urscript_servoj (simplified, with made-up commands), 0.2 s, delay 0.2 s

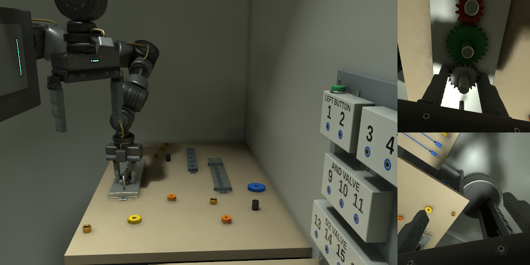R joints 131 33 -113 128 -70 28 -141, 419 -223 356, 0 0 -100, -59 -80 0, 110. L joints 81 39 -120 126 -65 -26 81, 349 263 33, 0 0 -100, 100 -4 0, 42. Torso joints 835. Base. Camera 654 -881 517, -5 96 -27, 100 6 0
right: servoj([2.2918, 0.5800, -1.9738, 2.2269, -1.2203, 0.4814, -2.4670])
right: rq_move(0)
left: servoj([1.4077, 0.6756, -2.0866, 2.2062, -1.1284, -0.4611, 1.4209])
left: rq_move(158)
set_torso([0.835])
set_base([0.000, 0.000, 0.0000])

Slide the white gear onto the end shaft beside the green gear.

left: servoj([1.4054, 0.6756, -2.0870, 2.2032, -1.1265, -0.4623, 1.4174])
left: rq_move(135)
set_base([0.000, 0.000, 0.0001])
